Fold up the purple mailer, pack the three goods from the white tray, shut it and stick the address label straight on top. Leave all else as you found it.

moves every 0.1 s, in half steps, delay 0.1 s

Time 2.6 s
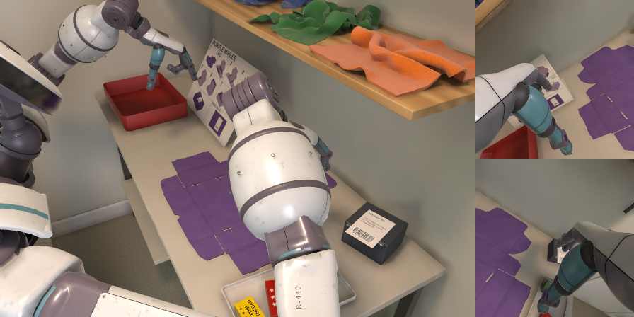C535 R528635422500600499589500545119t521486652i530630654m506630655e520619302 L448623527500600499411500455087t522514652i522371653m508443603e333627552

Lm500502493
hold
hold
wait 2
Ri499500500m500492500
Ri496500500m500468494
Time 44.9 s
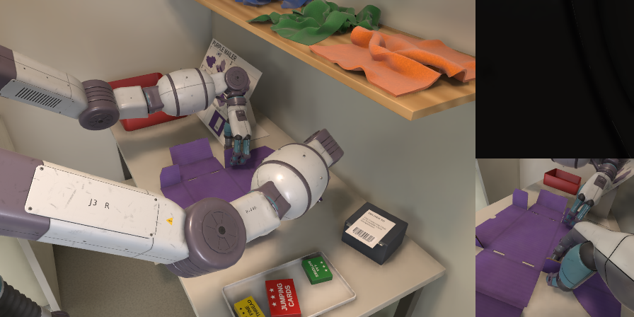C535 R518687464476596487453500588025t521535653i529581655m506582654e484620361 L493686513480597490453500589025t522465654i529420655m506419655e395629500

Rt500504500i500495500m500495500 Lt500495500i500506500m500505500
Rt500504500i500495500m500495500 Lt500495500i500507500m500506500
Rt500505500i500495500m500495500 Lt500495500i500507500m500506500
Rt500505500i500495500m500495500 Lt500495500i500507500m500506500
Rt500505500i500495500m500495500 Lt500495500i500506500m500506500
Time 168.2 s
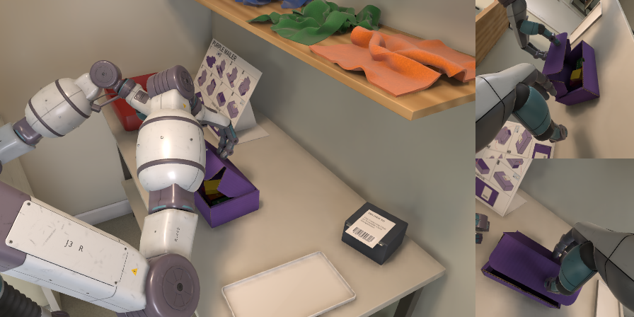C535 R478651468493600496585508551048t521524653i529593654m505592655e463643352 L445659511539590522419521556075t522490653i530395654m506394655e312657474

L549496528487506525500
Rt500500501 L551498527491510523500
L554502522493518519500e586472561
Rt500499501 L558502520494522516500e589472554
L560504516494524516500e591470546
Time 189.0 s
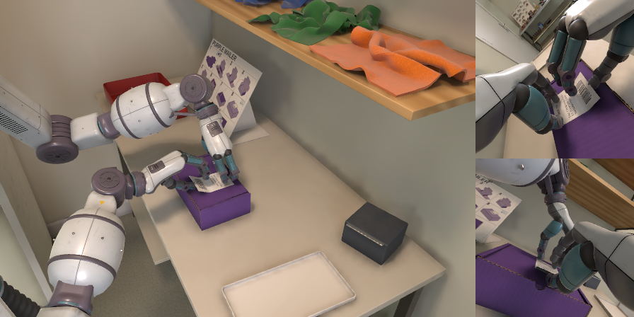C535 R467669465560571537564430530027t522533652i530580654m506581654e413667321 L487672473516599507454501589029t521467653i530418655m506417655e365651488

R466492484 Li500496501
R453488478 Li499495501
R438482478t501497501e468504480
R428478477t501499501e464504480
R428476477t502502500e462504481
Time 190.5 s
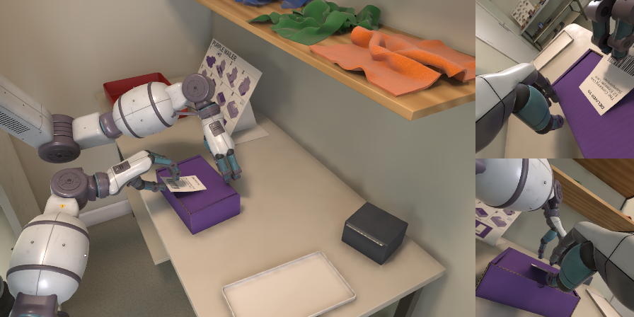C535 R448664457560571537564430530025t522535653i530580654m506581654e402668315 L488672474516598508454500589030t521467653i529416655m506417655e366650488

Rt499500501 L459512481i501501500e461516487
L452512476
Rt499499501 L452510476i502499500
L452510476
L454510477i501498500
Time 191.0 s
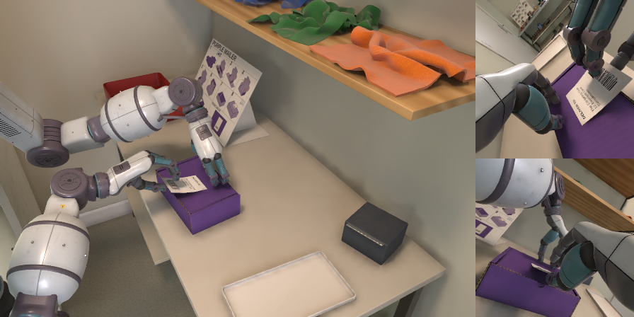C535 R448664457560571537564430530026t521534654i530580654m506581654e402668315 L479672469516598508454501589029t521467653i530419654m506417655e358653486

Rt500500499 L454510477i501497501
L462502481i501496501
Rt501500499 L479488490
L493484497i500497501
L500486500
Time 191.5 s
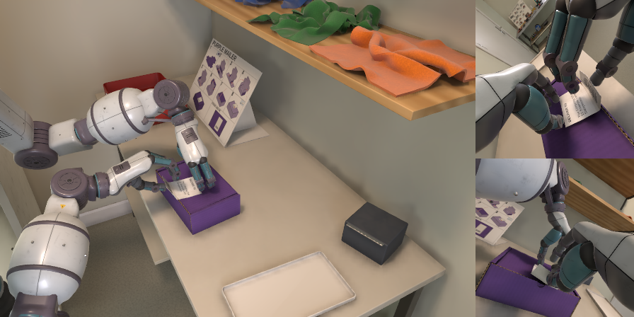C535 R448664457560571537564430530026t521534653i530580654m506581654e402669315 L471671465516598508454500589030t521467653i531416655m506417655e350655486

Li499501500
hold
hold
Rt500500501
hold
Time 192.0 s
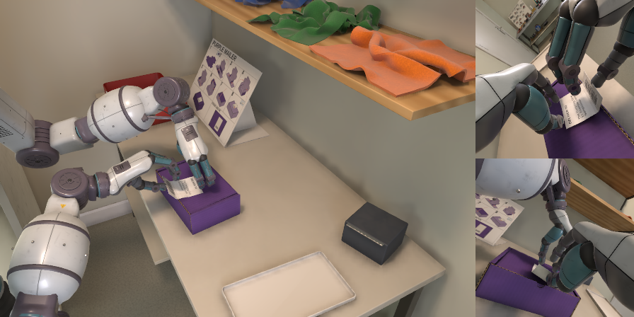C535 R448664457560571537564430530026t522534653i530580654m506581654e402668315 L471670465515598508454500589030t521467653i530416655m506417655e350654487

R500502500
hold
hold
hold
R503504501t500502500i500497500m500497500 L496468517500496500500e506496506
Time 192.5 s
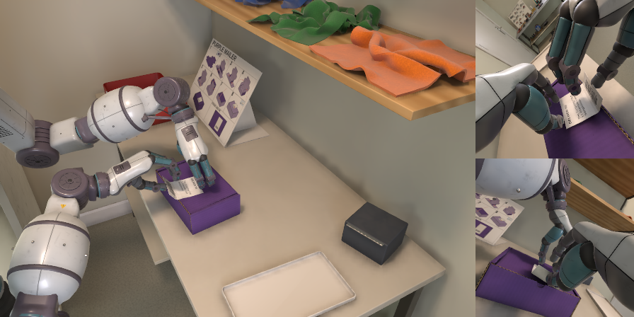C535 R448664457560571537564430530026t522534654i530580654m506581654e402668315 L471670465515598508454500589030t521467653i530416655m506417655e350654487

R504506502i500496500m500495500 L490438537500494500500e508488521
R504504502i500495500 L483440566500494500500e495480534
Ri500495500m500495500 L473472584500494500500e477478538
Ri500495500m500495500 L470490598500494500500e466478536
Ri500495500m500495500 L468494599500494500500e465478534
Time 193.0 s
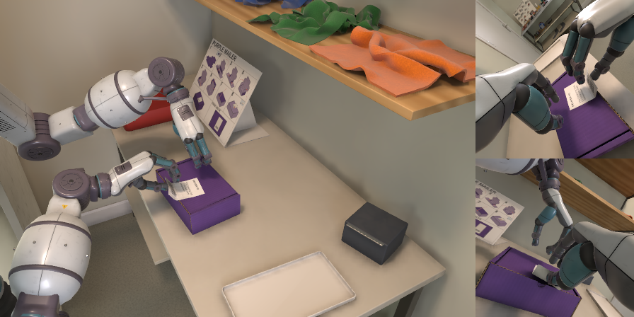C535 R449665457560571537565430530017t522537653i530574655m506574655e403668315 L467660479515598509450500587030t521467653i530416655m506417655e349651492

Rt500499500i500495500m500495500 L470492598500494500500e469478534
Ri500495500m500495500 L472494589501494502500e472480530
Ri500495500m500495500 L480496558
Rt500503500i500499500m499500500
R500502500t501507499i500499499m500500499
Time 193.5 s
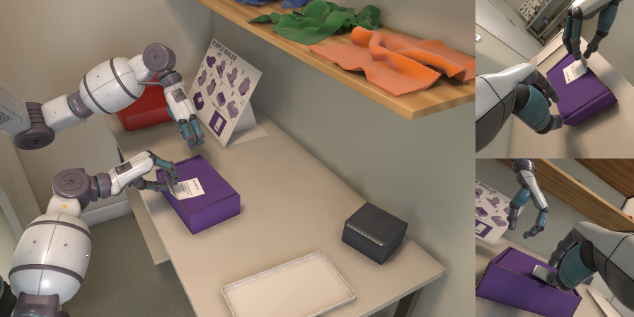C535 R449665458560571537564430530010t521536653i530567655m506567655e403669315 L460659499515598509447500585030t521467653i530417655m506417655e342646500

Rt501510498i499497498m500499499 L502500499500500500500
Rt501511497i499494498m500498499
Rm500498499
Rt501507498i500495498m500497499 L500502500
hold
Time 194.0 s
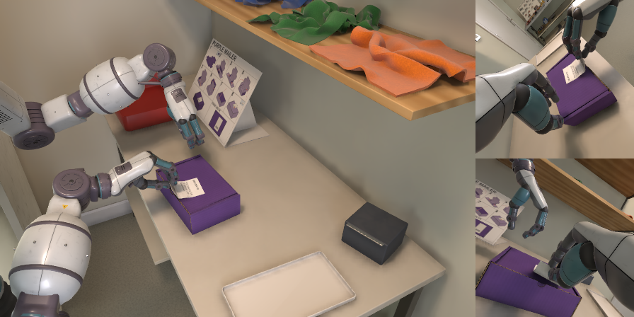C535 R449665458560571537564430530000t521545652i529564654m506565653e403669315 L461659499515598509447500585030t521467653i530417655m506417655e342646500

Rt501507498i500495498
Rm500498500
R503488501
R507464503
R514446507i500496499
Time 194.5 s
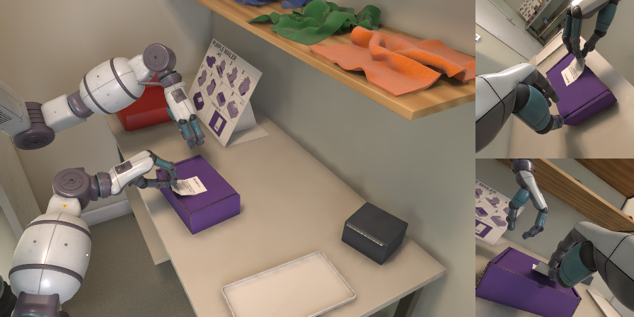C535 R449664458560571537564430530000t521546652i529563653m506564654e402669315 L461659499515598509447500585030t521467653i530417655m506417655e342646500

R525444513499498498500m500498499e525500524
R536450515496496498500i500495499m500497499e540498522
R547458515495494496500t501507499e551494520
R553466516493492497500t501508498
R555470515493492497500t501509498i500495498
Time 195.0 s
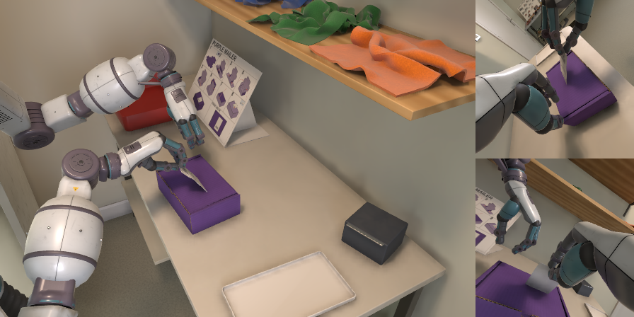C535 R457651461560571537562430534000t521546652i530562654m505563654e409668321 L461659499515598509447500585030t521467653i530417655m506417655e342646500

R542474514496494498500i500494498m501496498
R521486508
hold
hold
hold
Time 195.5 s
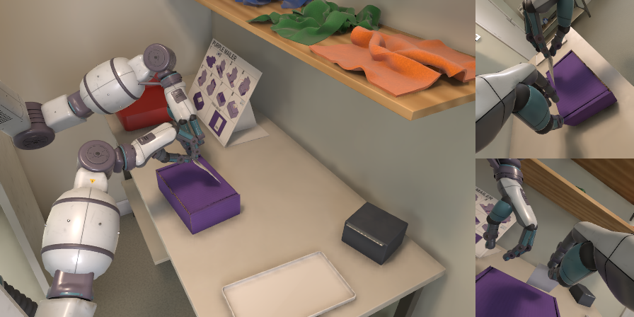C535 R464647463559571538560430538000t522546652i530562654m506563654e417667323 L461659499515598509447500585030t521467653i530417655m506417655e342646500

R508512502504496502500
R514526503508492505500
R518534505510490505500e519492471
R512532504510492505500e516492473
R500532496508494505500
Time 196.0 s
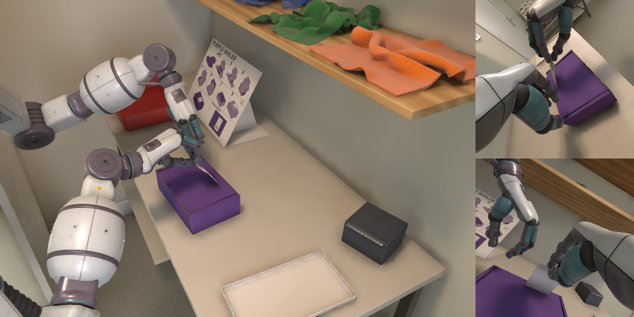C535 R466652464556571544560429537000t522545653i530562654m506563653e419666320 L461659499515598509447500585030t521467653i530417655m506417655e342646500

R482534487t501510497m500497499
R472536482
R473538484t501511497
R479540485
R481544489i499494498e483500480
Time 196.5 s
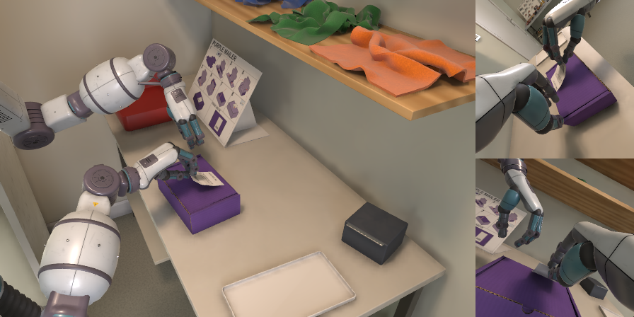C535 R462661461553570547561430537000t522546653i530562654m506563654e415666313 L460659499515598509447500585030t521467653i530417655m506417655e342646500

R485546491t501510497m500496498e488500484
R488542493e490500488
R492528495
hold
R500502500
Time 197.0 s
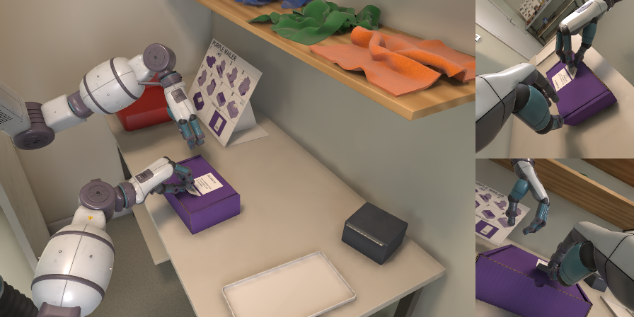C535 R459670459554570547561429537000t521545653i529562654m506563654e412666309 L461659499515598509447500585030t521467653i530417655m506417655e342646500

R500502500498500501500
hold
hold
hold
L520506468498500504500
L539512435495500508500
